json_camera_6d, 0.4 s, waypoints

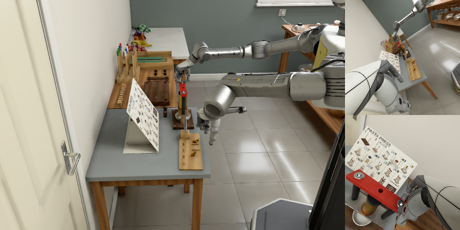R 60 -204 1856, -2 87 50, -100 0 -4, 7, tips 17 34 122, 19 67 123, 7 48 73, -11 44 65. L 136 77 1112, 1 86 52, 21 50 -84, 34, tips 13 -16 134, 16 -86 136, 7 -47 80, -11 -43 71. Base. Camera 1007, 0 -86 -51
{"right": {"position": [0.060, -0.204, 1.856], "rotation": [0.035, 0.501, -0.865, -0.999, 0.001, -0.039], "gripper": 0.007, "thumb": [0.017, 0.034, 0.122], "index": [0.019, 0.067, 0.123], "middle": [0.007, 0.048, 0.073], "ring": [-0.011, 0.044, 0.065]}, "left": {"position": [0.136, 0.077, 1.112], "rotation": [0.977, -0.116, 0.178, 0.212, 0.502, -0.838], "gripper": 0.034, "thumb": [0.013, -0.016, 0.134], "index": [0.016, -0.086, 0.136], "middle": [0.007, -0.047, 0.080], "ring": [-0.011, -0.043, 0.071]}, "base": [0.000, 0.000, 0.000]}

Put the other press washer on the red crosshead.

{"right": {"position": [0.060, -0.203, 1.857], "rotation": [0.035, 0.501, -0.865, -0.999, 0.001, -0.039], "gripper": 0.020, "thumb": [0.015, 0.024, 0.122], "index": [0.017, 0.077, 0.123], "middle": [0.007, 0.048, 0.076], "ring": [-0.011, 0.044, 0.068]}, "left": {"position": [0.136, 0.077, 1.112], "rotation": [0.977, -0.116, 0.178, 0.213, 0.502, -0.838], "gripper": 0.034, "thumb": [0.012, -0.015, 0.134], "index": [0.016, -0.085, 0.135], "middle": [0.007, -0.047, 0.080], "ring": [-0.011, -0.043, 0.072]}, "base": [0.000, 0.000, 0.000]}
